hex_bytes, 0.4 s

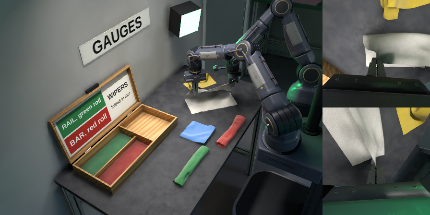R 338 969 1420, 14 94 30, 1 -30 95, 2. L 124 975 1379, 1 100 -6, 99 0 15, 2. Base. Camera 1068, -4 62 79, 100 7 0

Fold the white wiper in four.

80763C89A6E887491DFF96BC7C19127EB84C813FFF800800800
